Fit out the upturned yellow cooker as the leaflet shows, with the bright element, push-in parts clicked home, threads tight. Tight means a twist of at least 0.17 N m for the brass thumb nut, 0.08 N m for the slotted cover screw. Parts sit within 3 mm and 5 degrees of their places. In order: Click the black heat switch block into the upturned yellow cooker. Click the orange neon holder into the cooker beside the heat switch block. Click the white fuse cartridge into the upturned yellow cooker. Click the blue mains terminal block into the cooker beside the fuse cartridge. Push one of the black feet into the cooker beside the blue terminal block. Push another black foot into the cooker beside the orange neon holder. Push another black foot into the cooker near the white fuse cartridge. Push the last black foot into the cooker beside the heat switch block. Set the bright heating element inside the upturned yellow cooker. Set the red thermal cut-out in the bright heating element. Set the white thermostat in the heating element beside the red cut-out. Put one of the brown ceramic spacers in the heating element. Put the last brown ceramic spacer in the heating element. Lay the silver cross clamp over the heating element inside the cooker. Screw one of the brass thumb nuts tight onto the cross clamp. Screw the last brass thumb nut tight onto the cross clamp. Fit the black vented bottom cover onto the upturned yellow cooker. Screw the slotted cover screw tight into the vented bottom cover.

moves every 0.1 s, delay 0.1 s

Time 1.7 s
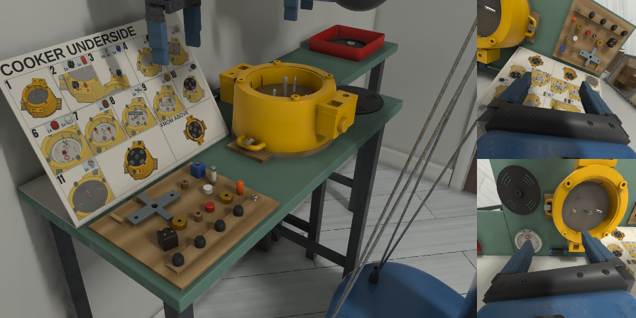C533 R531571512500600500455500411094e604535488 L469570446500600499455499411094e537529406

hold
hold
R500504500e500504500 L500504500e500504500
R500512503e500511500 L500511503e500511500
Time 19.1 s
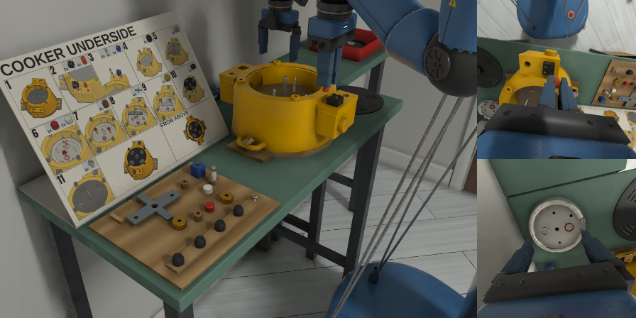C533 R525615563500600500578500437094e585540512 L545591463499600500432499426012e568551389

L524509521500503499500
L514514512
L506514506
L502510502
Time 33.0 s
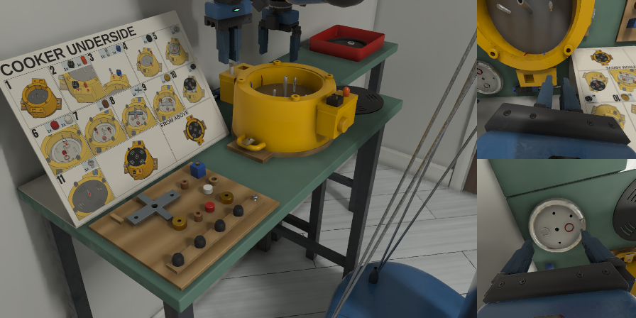C533 R526615563500600500578500437094e585540512 L490592492499600500423499436019e539537426

L488514453500497500500
L489518454500496500509
L490520455500496500500
L490520455500496500503
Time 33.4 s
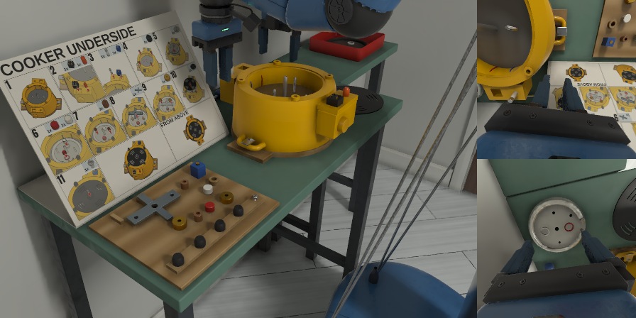C533 R525614563500600500578500437094e585540512 L485599471500600500426500432028e542543413

L489520455500497500500
L489521456500497500500
L489520456499496500500
L490520458499496500504
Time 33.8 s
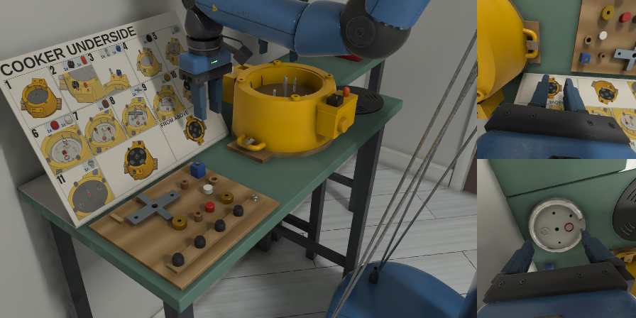C533 R526614563500600500578500437094e585540512 L480608451500600501430501428031e545547403

L492519465500497500500
L494518474500498501500
L497518486
L499516495
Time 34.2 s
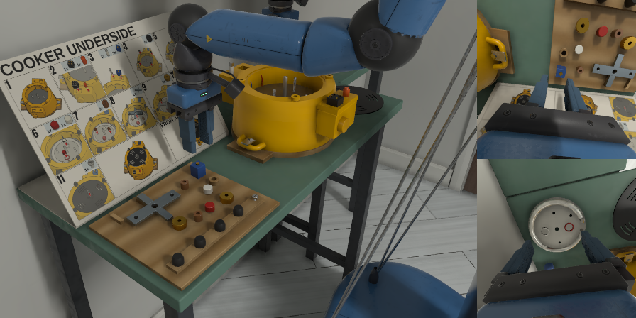C533 R526614563500600500578500437094e585540512 L476618437500600500433500426035e546548399

L499509499
hold
hold
hold
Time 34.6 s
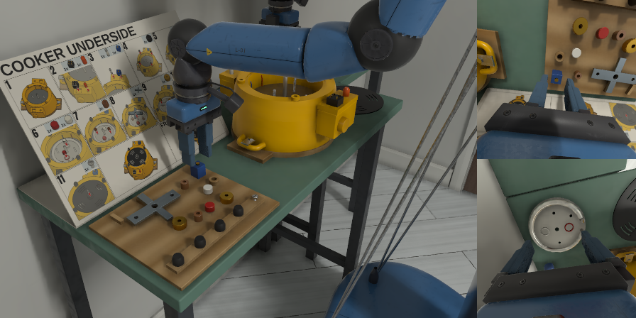C533 R526615563500600500578500437094e585540512 L476620437500600500433500426035e546547399

L501507500500499500500
L500515500
L500515500500499500500
L500510500
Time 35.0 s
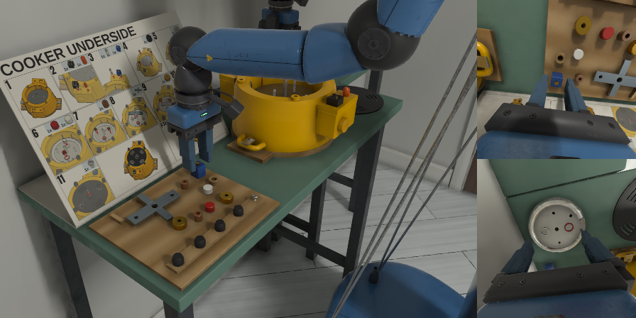C533 R526614563500600500578500437094e585540512 L476625437500600500434500425035e545547400

L500505500
hold
hold
L501500500500500500466
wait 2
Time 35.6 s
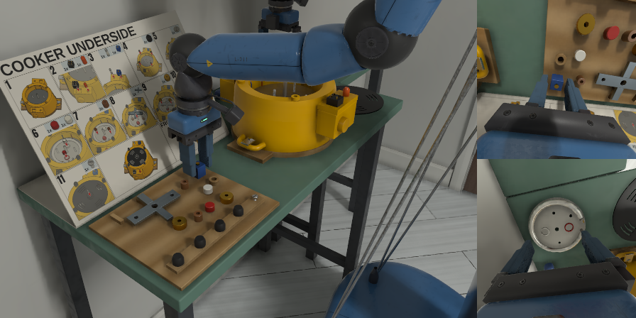C533 R526614563500600500578500437094e585540512 L476627437500600500434500425035e544547400

hold
hold
hold
hold
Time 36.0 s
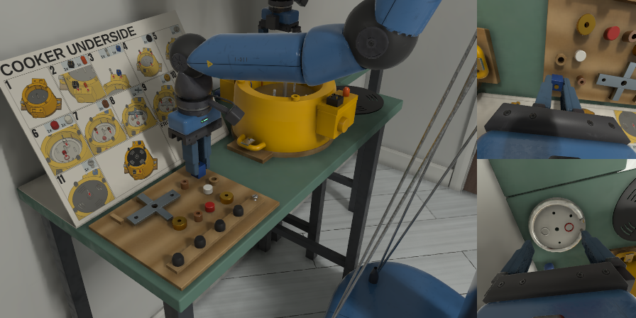C533 R526614563500600500578500437094e585540512 L476627437500600500434500425021e545547400

hold
L500495500
L500489501
L502479506
L505471514
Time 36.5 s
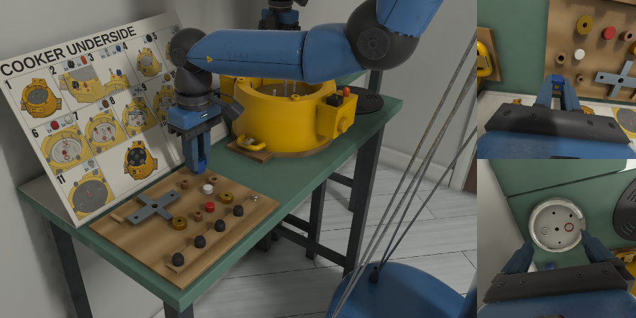C533 R525615563500600500578500437094e585540512 L476621438499600500434500425021e546547400

L509468526
L512470536500499499500
L512471541
L512472542
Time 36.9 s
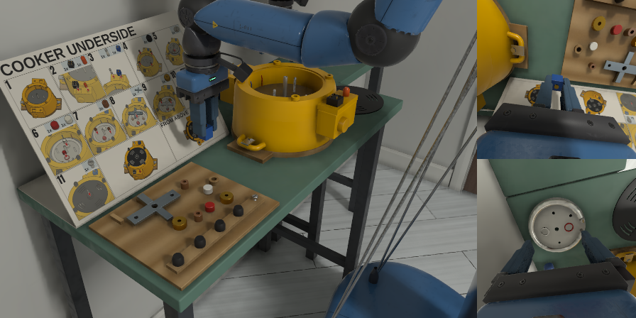C533 R526614563500600500578500437094e585540512 L481608452500600500435500424021e545546405

L512472541500499500500
L513472541
L514472541
L513474542500499499500
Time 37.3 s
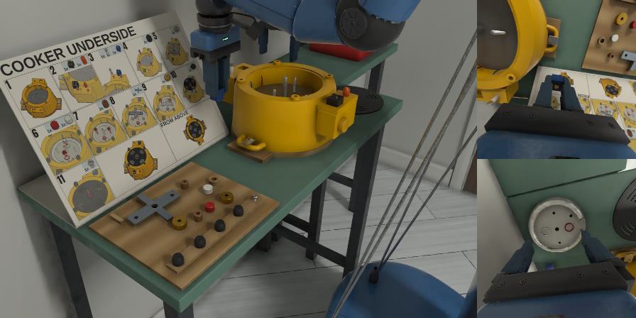C533 R526614563500600500578500437094e585540512 L488594473500600500436499423021e543543414

L514480545
L515487547501499500500
L515493548
L515496548
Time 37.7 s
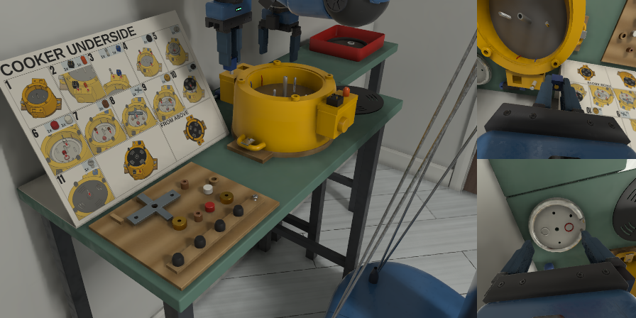C533 R526615563500600500578500437094e585540512 L493589491500600500437500422021e540537427

L515500547500499500500
L514504544
L509512530
L504518515
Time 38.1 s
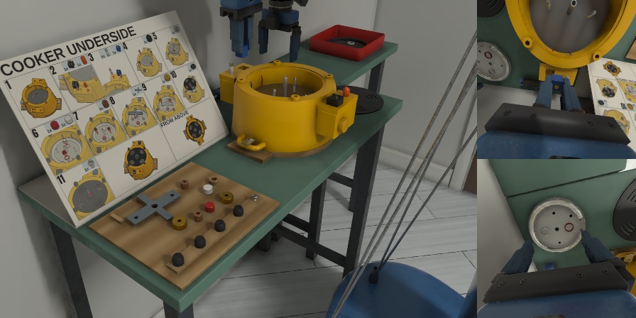C533 R526615563500600500578500437094e585540512 L499592510500600499438499422021e539528440

L502517505
L500511500
L499505499
hold
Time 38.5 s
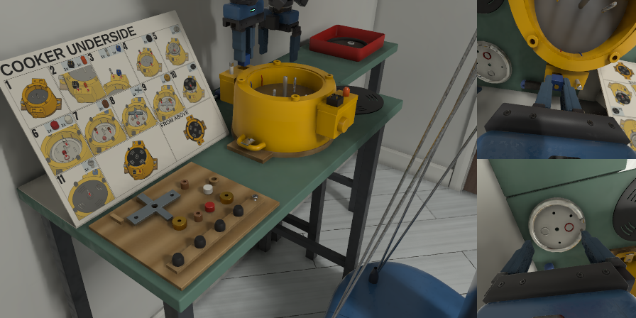C533 R526614563500600500578500437094e585540512 L500597511500600500438500422021e538527442

hold
L500502501
L501505500501500501500
L501506500
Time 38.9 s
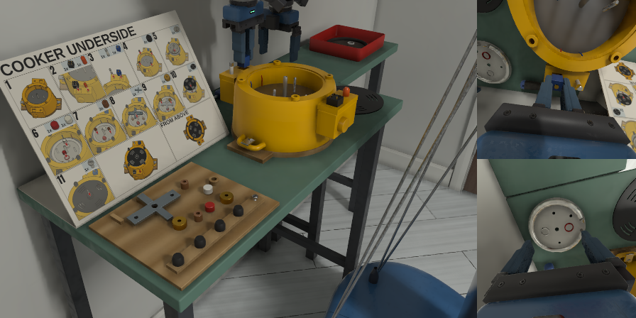C533 R526615563500600500578500437094e585540512 L500598511499600500438500422021e538527442

L500507499
hold
hold
hold
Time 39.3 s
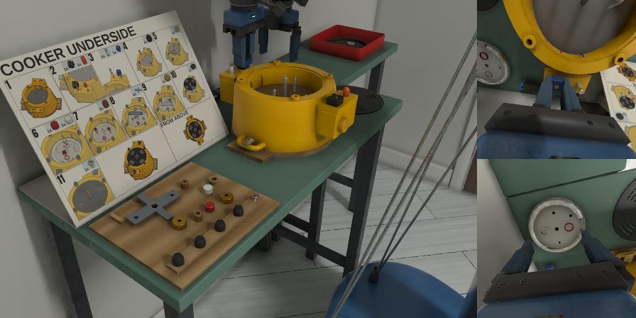C533 R526614563500600500578500437094e585540512 L500600511499600501438500422021e538527442

hold
L500506500
L500512500
L500512500
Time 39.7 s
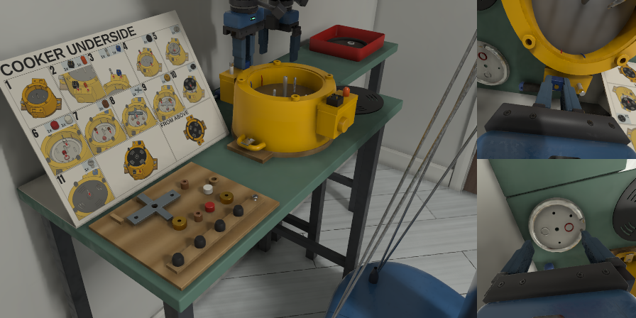C533 R526614563500600500578500437094e585540512 L500601511499600500438500422021e538525443

L500515500
hold
hold
hold
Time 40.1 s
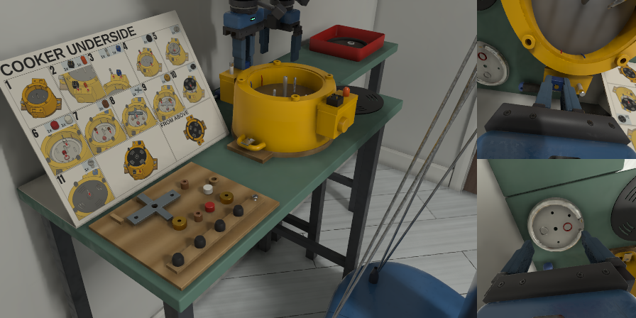C533 R526614563500600500578500437094e585540512 L500601511499600500438500422021e537524444

hold
hold
L500507500
L500500500
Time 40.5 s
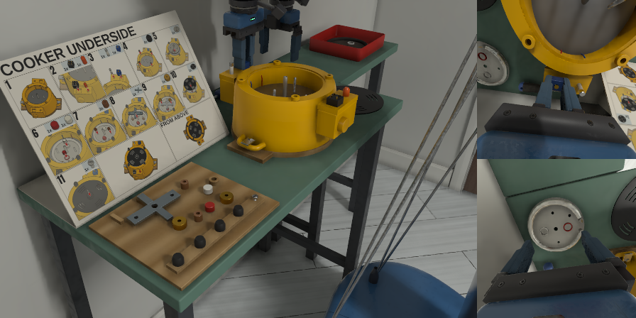C533 R526614563500600500578500437094e585541512 L500601511500600500437500422021e537525443

L501498500
hold
hold
L500499500
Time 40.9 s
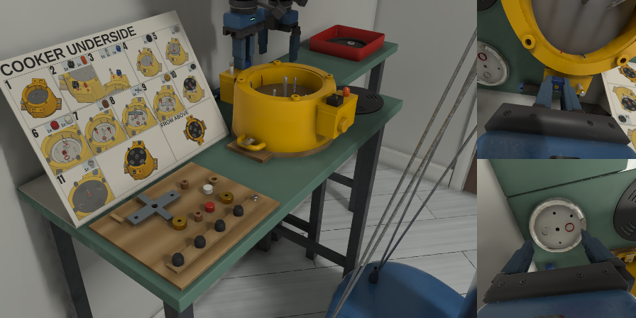C533 R525614563500600500578500437094e585541512 L500601511499600500437500422021e538526442

L500500500500500500510
hold
hold
L500500500
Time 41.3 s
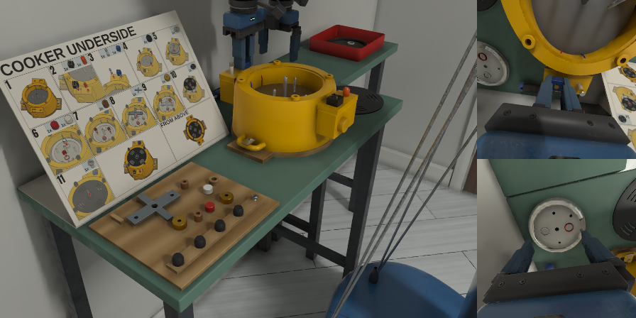C533 R526614563500600500578500437094e585540512 L500601511500600500437500422030e538526442

hold
hold
L500498500
L500487500
L500477497
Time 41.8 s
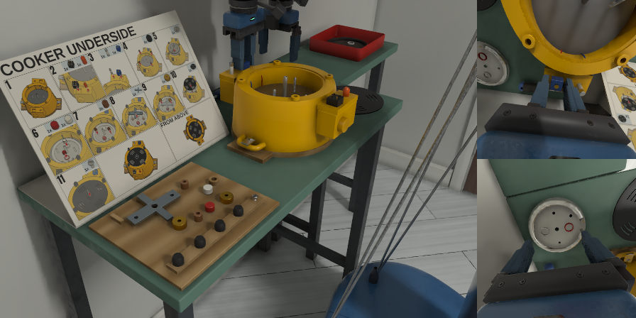C533 R526615563500600500578500437094e585540512 L500599511499600501437500422031e538527442

L500477482500498500500
L500482465500496500500
L499492454500495500500
L498502448500494500500
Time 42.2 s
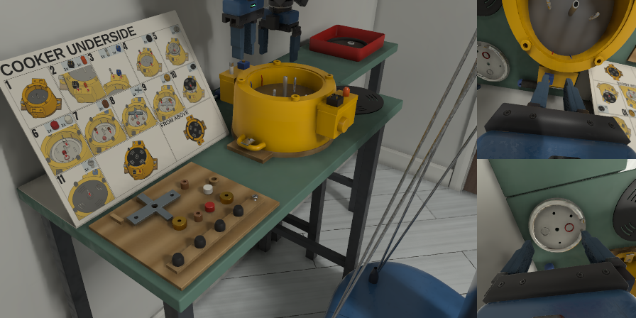C533 R526615563500600500578500437094e585540512 L499591501499600501441500420031e542536430

L499507446499494500500
L499507447499494499500
L499507448499494499500
L499508448499494500500
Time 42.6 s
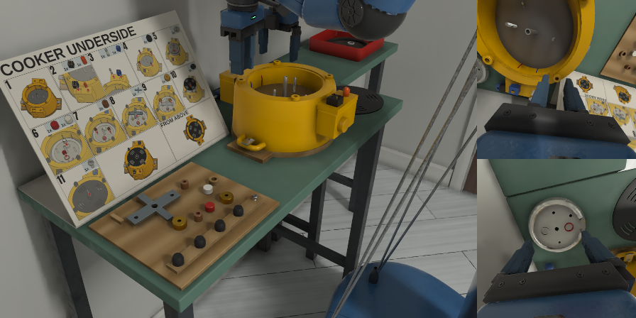C533 R526614563500600500578500437094e585540512 L498594477500600501448501414031e548545412

L499509448500495500500
L499511448500495500500
L499513449499494500500
L498516450499494500500
